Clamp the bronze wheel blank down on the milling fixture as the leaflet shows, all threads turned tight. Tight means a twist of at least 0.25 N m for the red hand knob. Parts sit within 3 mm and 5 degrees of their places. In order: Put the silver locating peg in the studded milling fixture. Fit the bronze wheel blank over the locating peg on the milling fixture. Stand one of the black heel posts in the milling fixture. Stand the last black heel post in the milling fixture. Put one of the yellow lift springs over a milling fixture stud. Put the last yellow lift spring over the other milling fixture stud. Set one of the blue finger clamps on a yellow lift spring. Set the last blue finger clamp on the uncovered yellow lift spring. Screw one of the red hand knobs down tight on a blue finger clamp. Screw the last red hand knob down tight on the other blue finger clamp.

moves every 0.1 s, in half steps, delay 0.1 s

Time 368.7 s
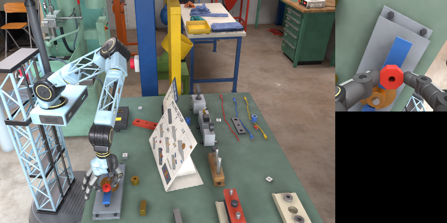C532 R425751499494600499402494481033t500472676i530595676m500528678r470595676e435637607

R499500503500594500500e520540501
R499500503502594499500
R499500503502596499500e517540494
R499498503501596497500
R499498503500596500500e514534497
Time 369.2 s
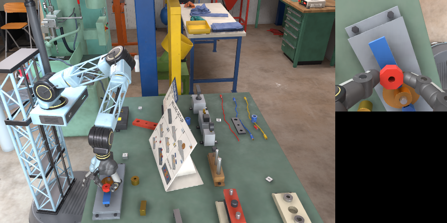C532 R425751498495600503415494552033t500471676i530595676m500527678r470595676e439647606

R499500503500596500500
R499500503502596499500e512530498
R499498503501594497500
R501500502501570497500
R501498504500534500500
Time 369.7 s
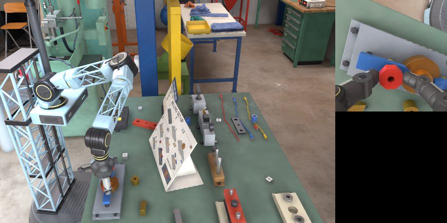C532 R425751498499600505479494598033t500470676i530595676m500527678r470595676e442653606

hold
hold
R501500502502496499500t500513495m500481493
R501500502502494499500t500506498m500491497
R501500502502492499500t500500501m500500501
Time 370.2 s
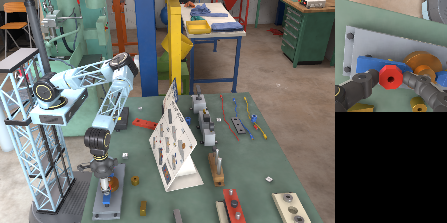C532 R425751498498600506478494597034t500470676i530595676m500527678r470595676e442653606

R501498502500486500500t500499500m500501500
R502500499500458500500m500501500e498496501
R501502497500426500500t500500499m500501499
R500502496500406500500t500499500m500502500
R499498496500402500500t500495500i500505497m500505500r500505497e487470500
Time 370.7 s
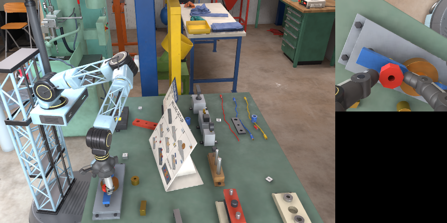C532 R426751498496600505433494574039t500468676i530595676m500531678r470595676e440650606

R499498498500402500500i500516492m500506499r500516491
R501500502500404500500i500517491m500505499r500520488e489472504
R500498500498406501500i500520487m500502500r500517489
R499500503498408501500i500515489r500512492
R501500502500408500500i500512491r500508494e482462503
